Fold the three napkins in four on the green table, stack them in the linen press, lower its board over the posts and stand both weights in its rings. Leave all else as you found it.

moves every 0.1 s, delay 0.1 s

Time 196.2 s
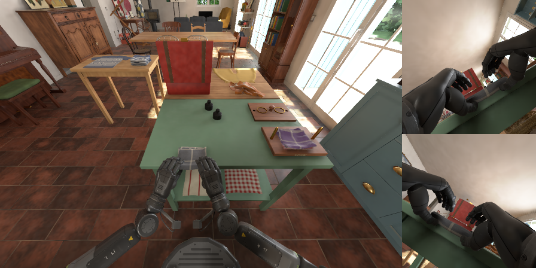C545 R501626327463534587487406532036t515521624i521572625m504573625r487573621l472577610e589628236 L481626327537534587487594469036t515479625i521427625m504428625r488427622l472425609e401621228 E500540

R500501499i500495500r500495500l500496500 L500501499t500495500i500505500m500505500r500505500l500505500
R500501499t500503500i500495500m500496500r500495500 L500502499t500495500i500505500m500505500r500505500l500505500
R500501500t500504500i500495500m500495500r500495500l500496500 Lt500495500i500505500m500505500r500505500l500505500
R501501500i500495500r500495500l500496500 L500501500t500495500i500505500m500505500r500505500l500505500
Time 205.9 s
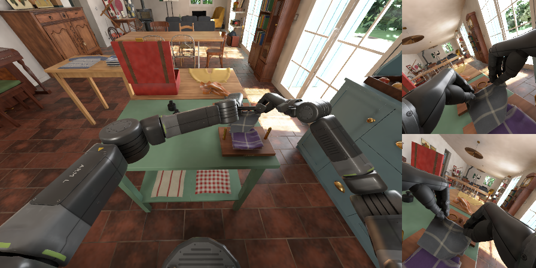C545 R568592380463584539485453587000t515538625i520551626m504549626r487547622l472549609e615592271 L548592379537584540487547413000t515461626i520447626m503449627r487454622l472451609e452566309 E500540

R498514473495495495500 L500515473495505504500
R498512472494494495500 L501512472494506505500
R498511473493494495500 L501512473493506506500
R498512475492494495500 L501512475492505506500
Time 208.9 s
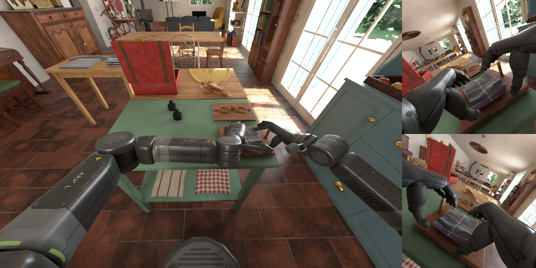C545 R565604346465585539485454588089t515494625i521597627m504599626r488600622l472599605e628591242 L543603346534585540487546412077t514499624i521407626m504407625r488407621l472407608e441575308 E500540

R485477501508501493500 L460477501508498508500e472482502
R489478510504500490500 L457478510504498511500e471477501
R491479517501499488500 L455478516500498512500e469474499
R491482520499500488500 L453481518498498512500e467473497
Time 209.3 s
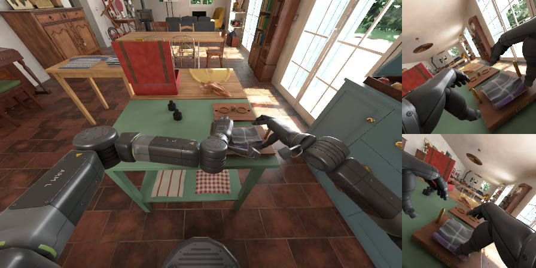C545 R561596347473584548482447583089t515494625i521597627m504599626r488600622l472599605e626594247 L528595347525584549485553417077t514499624i521407626m504408625r488407621l472407608e433569308 E500540

R491487522496501489500 L451487517495497511500e466477494
R491494525492502491500 L448494516492497508500e463483490
R491501527488503494500 L448500514490497505500e460489486
R490506528486503496500 L446505513488497503500e462491484
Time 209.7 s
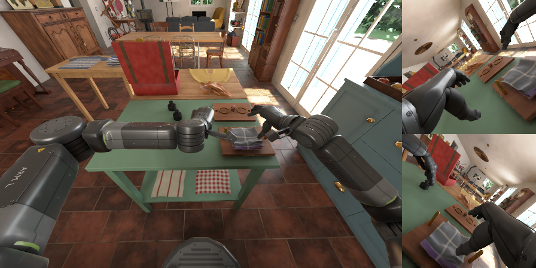C545 R558591358488591540475458587089t515494625i521597627m504599626r488600622l472599605e617592268 L505591355509590542481543412077t514499624i521407626m504408625r488407621l472407608e414559304 E500540

R490507528486504497500 L447506512487497502500e464492482
R491508528486504496500 L446507513487497502500e467493481
R491507528487504496500 L446506513487496502500e471493482
R491509529487504497500 L448508514488496503500e476495484
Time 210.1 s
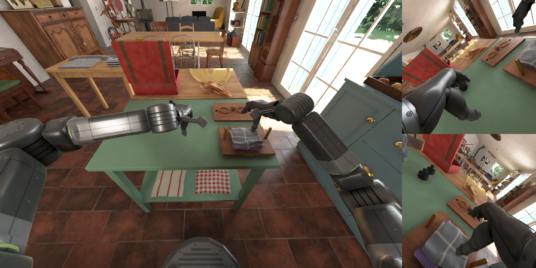C545 R555595368493597523478476595089t515494625i521597627m504599626r488600622l472599605e609590280 L486594359505596527483528405077t514499624i521407626m504408625r488407621l472407608e403557298 E500540

R492512531489504497500 L456511519490497502500e485498489
R494515534492503497500 L467515525492498501500
R497521537495501498500 L480521531495499501500
R499523536 L492522533
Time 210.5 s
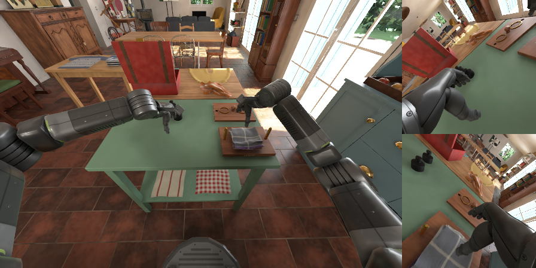C545 R552600380499600507482493598089t515494625i521597627m504599626r488600622l472599605e597585293 L467599367502599512487513402077t514499624i521407626m504408625r488407621l472407608e396556293 E500540

R500518528 L498518527
R501511517 L500511517
R501503507 L500503507
hold
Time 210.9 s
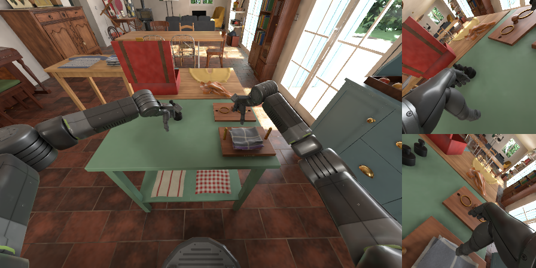C545 R552608392499600504482496598089t515494625i521597627m504599626r488600622l472599605e588583298 L465607378501599510487510401077t514499624i521407626m504408625r488407621l472407608e401559296 E500540

hold
hold
hold
hold
R501499499 L501499499
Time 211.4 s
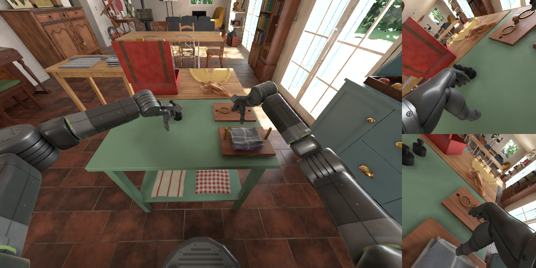C545 R552608393499600505482495598089t515494625i521597627m504599626r488600622l472599605e588583298 L465607378501599511487511401077t514499624i521407626m504408625r488407621l472407608e401560296 E500540

L502499499
R501499499
hold
hold
hold
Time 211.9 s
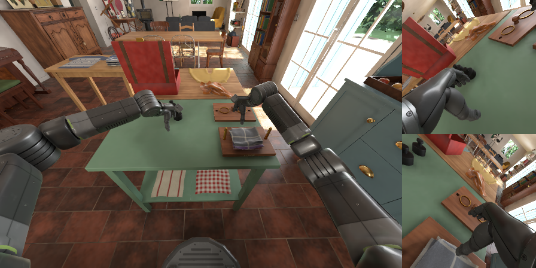C545 R552608393499600505482495598089t515494625i521597627m504599626r488600622l472599605e589583298 L465607378501599511487511401077t514499624i521407626m504408625r488407621l472407608e401560296 E500540

B505500500
B515499500
B528498501
L500503503499500500500 B539497501
